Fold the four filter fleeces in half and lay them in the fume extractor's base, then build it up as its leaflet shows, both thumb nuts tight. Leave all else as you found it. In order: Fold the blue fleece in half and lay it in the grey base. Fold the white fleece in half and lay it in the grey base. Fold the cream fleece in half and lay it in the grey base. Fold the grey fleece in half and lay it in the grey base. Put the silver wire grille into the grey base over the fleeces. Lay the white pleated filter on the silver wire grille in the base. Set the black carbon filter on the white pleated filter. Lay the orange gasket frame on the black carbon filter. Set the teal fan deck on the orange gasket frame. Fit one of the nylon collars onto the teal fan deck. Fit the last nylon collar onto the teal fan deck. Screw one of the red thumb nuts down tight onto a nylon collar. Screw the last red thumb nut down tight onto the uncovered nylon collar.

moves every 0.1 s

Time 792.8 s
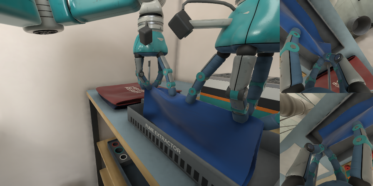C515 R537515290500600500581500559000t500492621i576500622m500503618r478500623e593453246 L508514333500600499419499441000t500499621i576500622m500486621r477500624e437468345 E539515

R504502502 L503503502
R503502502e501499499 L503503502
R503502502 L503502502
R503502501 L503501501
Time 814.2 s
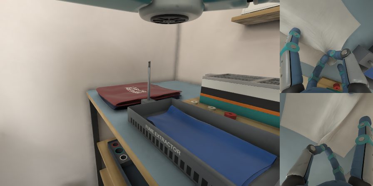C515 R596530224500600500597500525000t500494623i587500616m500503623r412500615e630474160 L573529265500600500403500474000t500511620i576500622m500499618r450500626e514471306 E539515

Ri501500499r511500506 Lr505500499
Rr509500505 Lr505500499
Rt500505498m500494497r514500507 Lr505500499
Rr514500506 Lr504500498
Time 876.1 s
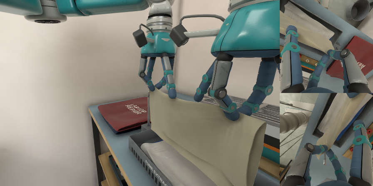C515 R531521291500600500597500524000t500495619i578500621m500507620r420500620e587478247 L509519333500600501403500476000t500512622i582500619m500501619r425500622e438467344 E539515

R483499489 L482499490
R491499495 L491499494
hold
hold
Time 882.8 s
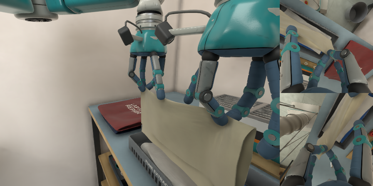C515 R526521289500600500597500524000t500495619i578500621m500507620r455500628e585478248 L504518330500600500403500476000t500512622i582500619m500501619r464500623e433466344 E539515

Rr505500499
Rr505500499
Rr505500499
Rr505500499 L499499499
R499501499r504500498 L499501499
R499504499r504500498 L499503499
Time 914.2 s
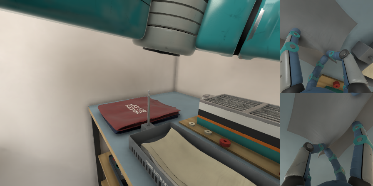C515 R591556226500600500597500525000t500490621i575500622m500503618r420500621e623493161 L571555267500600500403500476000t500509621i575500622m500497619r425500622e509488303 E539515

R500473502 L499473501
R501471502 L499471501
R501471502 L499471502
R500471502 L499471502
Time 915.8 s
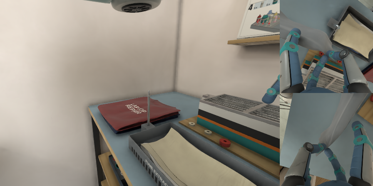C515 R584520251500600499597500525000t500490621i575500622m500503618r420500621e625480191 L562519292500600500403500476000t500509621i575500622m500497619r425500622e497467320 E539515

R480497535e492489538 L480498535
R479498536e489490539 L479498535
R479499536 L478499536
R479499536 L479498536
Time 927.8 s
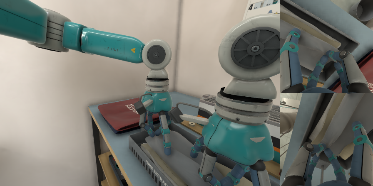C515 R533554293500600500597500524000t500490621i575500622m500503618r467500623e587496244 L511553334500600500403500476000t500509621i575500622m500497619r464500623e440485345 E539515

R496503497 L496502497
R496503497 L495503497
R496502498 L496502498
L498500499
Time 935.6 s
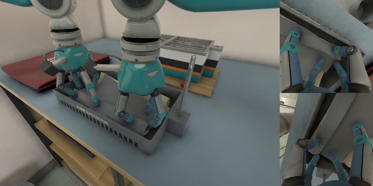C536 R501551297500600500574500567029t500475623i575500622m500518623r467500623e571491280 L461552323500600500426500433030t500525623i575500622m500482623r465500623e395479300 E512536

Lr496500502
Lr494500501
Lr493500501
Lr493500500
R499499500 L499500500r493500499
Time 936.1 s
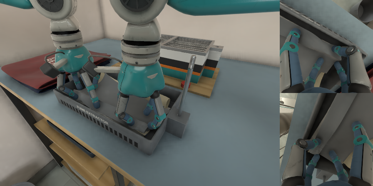C536 R501552297500600500574500567029t500475623i575500622m500518623r467500623e571491280 L461552322500600500426500433030t500525623i575500622m500482623r463500624e395479301 E512536

R499500501 L500500500r494500498
R498502502 L502500500r495500498
R498503502 L503500499r496500498
R499502501 L503500499r498500499
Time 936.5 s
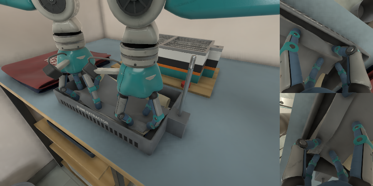C536 R500553298500600500574500567029t500475623i575500622m500518623r467500623e570491280 L462553322500600500426500433030t500525623i575500622m500482623r460500622e396479301 E512536

R499501500 Lr502500501
R499500500 L502499499r505500502
Lr504500502
hold
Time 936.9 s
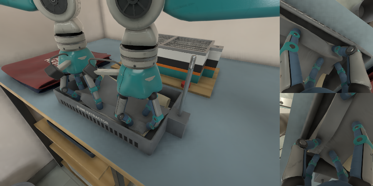C536 R500554299500600500574500567029t500475623i575500622m500518623r467500623e570492280 L463553322500600500426500433030t500525623i575500622m500482623r463500623e396480301 E512536

Lr501500500
Lt500493500m500506500
Lt500491502m500513494
Lt500491502m500513494
Lt500489499m500513493
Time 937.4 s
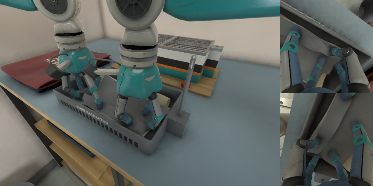C536 R500554298500600500574500567029t500475623i575500622m500518623r467500623e570492280 L463553322500600500426500433013t500518624i575500622m500491620r464500623e396480301 E512536

Lt500485496m500511494
Lt500485495m500510495
Lm500509494
Lm500510494
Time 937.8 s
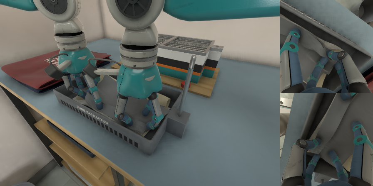C536 R500554299500600500574500567029t500475623i575500622m500518623r467500623e570492280 L463553322500600500426500433000t500509624i575500622m500497617r464500623e396480301 E512536

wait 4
Rt500509502m500491498
Rm500487494
Rt500511500
Rt500515496m500488493
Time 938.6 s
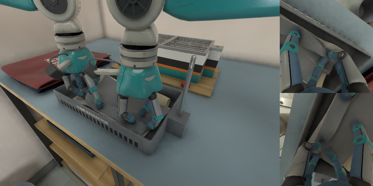C536 R500554299500600500574500567008t500485624i575500622m500507618r467500623e570492280 L463553322500600500426500433000t500509624i575500622m500497617r464500623e396480301 E512536

Rt500516495m500489494
Rm500490495
Rm500491495
Rm500491494
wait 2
Rt500492499m500510505
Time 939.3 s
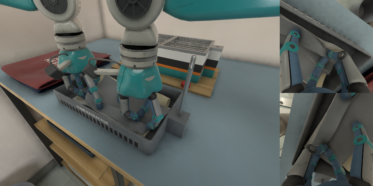C536 R500554299500600500574500567000t500494623i575500622m500502617r467500623e570492280 L463553322500600500426500433000t500509624i575500622m500497617r464500623e396480301 E512536

hold
Rt500492499m500510505
Rt500488500m500510503
Rt500487501m500509502
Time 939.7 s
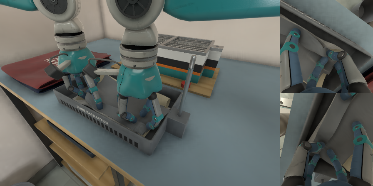C536 R500554299500600500574500567014t500484622i575500622m500511621r467500623e570492280 L463553322500600500426500433000t500509624i575500622m500497617r464500623e396480301 E512536

Rt500487502m500508502
Rt500492501
Rm500503501
hold
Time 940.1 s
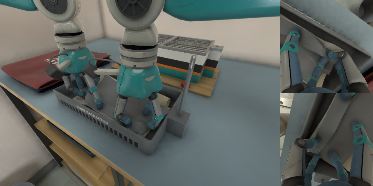C536 R500554299500600500574500567034t500472623i575500622m500519623r467500623e570492280 L463553322500600500426500433000t500509624i575500622m500497617r464500623e396480301 E512536

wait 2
R500499500
R499500501
R498501503
R498502504
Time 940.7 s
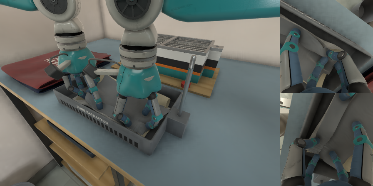C536 R500554299500600500574500567034t500472623i575500622m500519623r467500623e569492280 L463553322500600500426500433000t500509624i575500622m500497617r464500623e396480301 E512536

R499502503
R499501502
hold
R500500501r501500500
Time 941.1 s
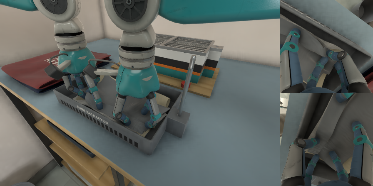C536 R499555300500600500574500567034t500472623i575500622m500519623r466500623e568492280 L463553322500600500426500433000t500509624i575500622m500497617r464500623e396480301 E512536

hold
hold
Rt500509500m500494500
Rt500510502m500489496
Rt500510501m500489496
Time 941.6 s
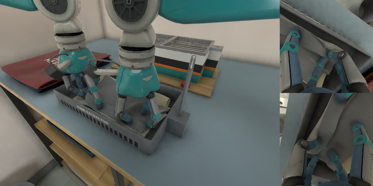C536 R499555301500600500574500567022t500478624i575500622m500513622r466500623e568492280 L463553322500600500426500433000t500509624i575500622m500497617r464500623e396480301 E512536

Rt500513499m500488495
Rt500516496m500490496
Rt500516495m500490496
Rt500515494m500490495
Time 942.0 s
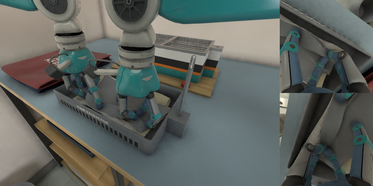C536 R499555300500600500574500567000t500492622i575500622m500503618r466500623e568492280 L463553322500600500426500433000t500509624i575500622m500497617r464500623e396480301 E512536

hold
hold
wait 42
R500498500 L500497500
R501495500 L500494500
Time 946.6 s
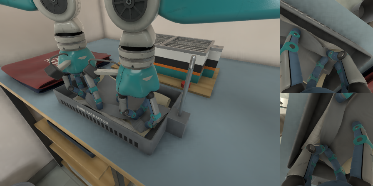C536 R499555301500600500574500567000t500495622i575500622m500503618r466500623e568492280 L463553322500600500426500433000t500509624i575500622m500497617r464500623e396480301 E512536

R501491500 L500490500
R501488499 L500488500
R500487499 L500487501
R500487499e502491502 L499487501
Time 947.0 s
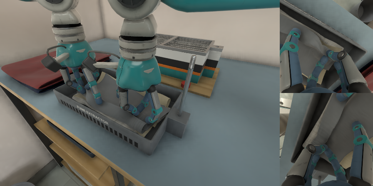C536 R500551301500600500574500567000t500495622i575500622m500503618r467500623e569490280 L463548323500600500426500433000t500509624i575500622m500497617r464500623e396477301 E512536

R500487499 L500487500
R501488499 L500488500
R501490499 L500490500
R500492500 L500492500
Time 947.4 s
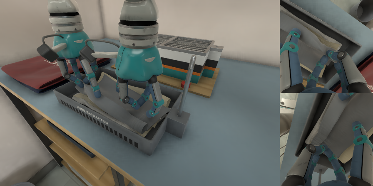C536 R500546300500600500574500567000t500495622i575500622m500503618r467500623e570487281 L463544323500600500426500433000t500509624i575500622m500497617r464500623e396475301 E512536

L500495500
hold
hold
Rt500491500m500509503
hold
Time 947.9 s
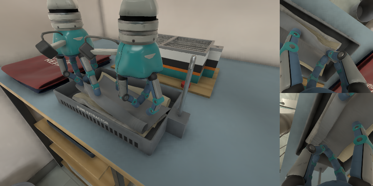C536 R500545301500600500574500567000t500494622i575500622m500503618r467500623e569487281 L463543323500600500426500433000t500509624i575500622m500497617r464500623e396474301 E512536

Rt500490500
Rt500487502m500509503
Rm500509502
Rm500509502
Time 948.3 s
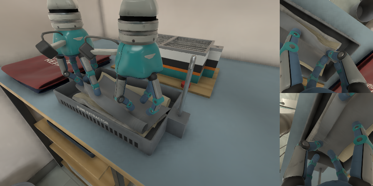C536 R500545301500600500574500567021t500479623i575500622m500514622r467500623e569487281 L463543323500600500426500433000t500509624i575500622m500497617r464500623e396474301 E512536

Rm500507501
Rm500505501
hold
hold
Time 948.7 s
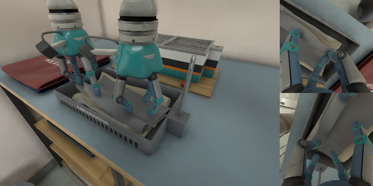C536 R500545301500600500574500567031t500477623i575500622m500521623r467500623e569487281 L463543323500600500426500433000t500509624i575500622m500497617r464500623e396475301 E512536

R500497499500498500500 L500496500
R499496499500495500500 L501492501
R499494500500492500500 L502488502
R498493500500490500500 L502486503
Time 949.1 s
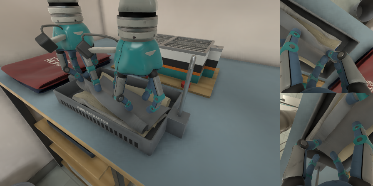C536 R499544301500600500568500573031t500477623i575500622m500521623r467500623e569486281 L463540324500600500426500433000t500509624i575500622m500497617r464500623e396473301 E512536

R498492500500489500500 L502485503
R498492500500488500500 L502485503
R498492500500488500500 L503485504
R497493499500489500500 L503485504
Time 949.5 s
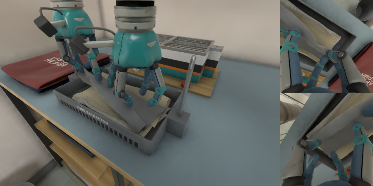C536 R499541301500600500554500584031t500477623i575500622m500522623r467500623e568484281 L464534326500600500426500433000t500509624i575500622m500497617r464500623e397471302 E512536

R498494499500491500500 L502487502
R499495500500493500500 L501491501
L501495501
hold
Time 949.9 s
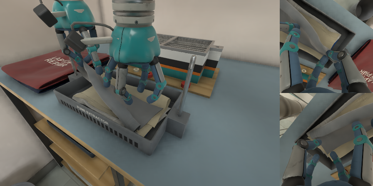C536 R498540301500600500547500588031t500477623i575500622m500522623r467500623e568483282 L465531327500600500426500433000t500509624i575500622m500497617r464500623e398469302 E512536

hold
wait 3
R499500499498500502500
R499502499495500504500
R500504500491500506500
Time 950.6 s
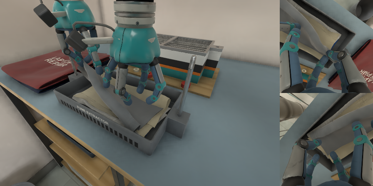C536 R498541301497600496547505588031t500477623i575500622m500522623r467500623e569484281 L465531327500600500426500433000t500509624i575500622m500497617r464500623e398469302 E512536

R499505500488500507500
R499505499488500508500
R499506499488500508500
R499506499487500508500
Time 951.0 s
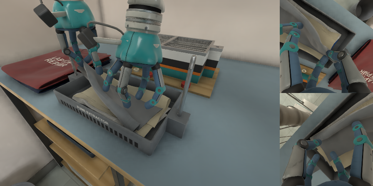C536 R497543301487597481546523586031t500477623i575500622m500522623r467500623e570490280 L465531327500600500426500433000t500509624i575500622m500497617r464500623e398469302 E512536

R498507499488500508500
R497508497490500507500
R497508496492500505500
R497508496494500504500
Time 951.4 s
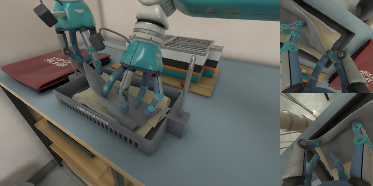C536 R496547300476590464542543580031t500477623i575500622m500522623r467500623e568495278 L465531327500600500426500433000t500509624i575500622m500497617r464500623e398469302 E512536

R497509495496500503500
R497507495497500503500
R498505496497500502500
R499502498
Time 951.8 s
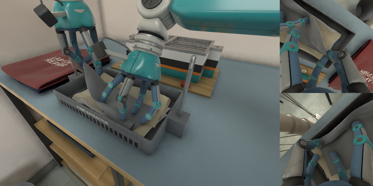C536 R495550298473587458540550577031t500477623i575500622m500522623r467500623e568499277 L465531327500600500426500433000t500509624i575500622m500497617r464500623e398469302 E512536

hold
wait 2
Rt500508500m500494501
hold
hold
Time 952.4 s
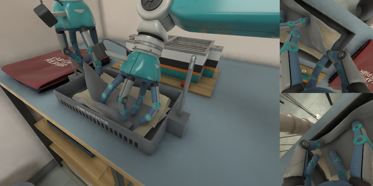C536 R495551298473587458540550577023t500482624i575500622m500519624r467500623e567499277 L465531327500600500426500433000t500509624i575500622m500497617r464500623e398469302 E512536

Rm500493499
hold
hold
hold
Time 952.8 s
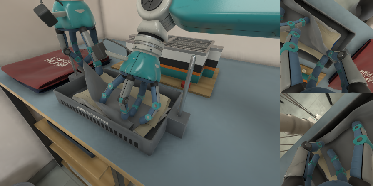C536 R495551298473587458540550577014t500485623i575500622m500512623r467500623e567499277 L465531327500600500426500433000t500509624i575500622m500497617r464500623e398469302 E512536

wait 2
R499499499500501499500
R498500499499502499500
R496501499499504498500
R495501499498505498500
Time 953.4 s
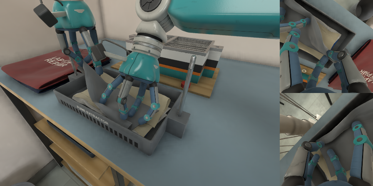C536 R494551298473587458544550575014t500485623i575500622m500512623r467500623e566499277 L465531327500600500426500433000t500509624i575500622m500497617r464500623e398469302 E512536

R495501498498505498500
R495500497499504498500
R496500497
R496500496
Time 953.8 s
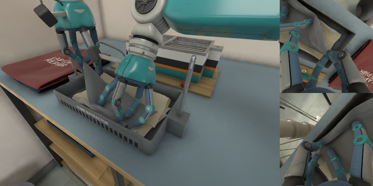C536 R492552297473587458549550571014t500485623i575500622m500512623r467500623e565499277 L465531327500600500426500433000t500509624i575500622m500497617r464500623e398469302 E512536

R497500496
R498499497
hold
hold
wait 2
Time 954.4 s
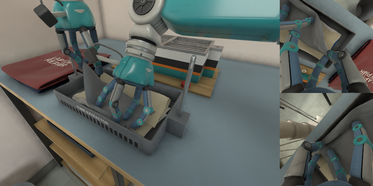C536 R491552297473587458549550572014t500485623i575500622m500512623r467500623e564500277 L465531327500600500426500433000t500509624i575500622m500497617r464500623e398469302 E512536

R501494500501500499500
R502489502502500499500e503490504
R504484504503499498500
R506480505504499498500
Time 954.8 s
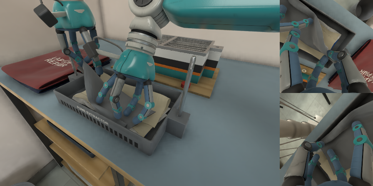C536 R492549298474588460549547573014t500485623i575500622m500512623r467500623e566496278 L465531327500600500426500433000t500509624i575500622m500497617r464500623e398469302 E512536

R505482504504500498500 L499498499
R502490501502500499500
L500498499
hold
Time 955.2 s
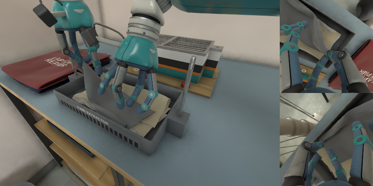C536 R493544299476590463550544575014t500485623i575500622m500512623r467500623e567493279 L465531327500600500426500433000t500509624i575500622m500497617r464500623e398469302 E512536

R501497499501500500500 L500497499
R502492499504501501500 L499492499
R503485499507502502500 L499485499
R505478499510502504500 L500478499
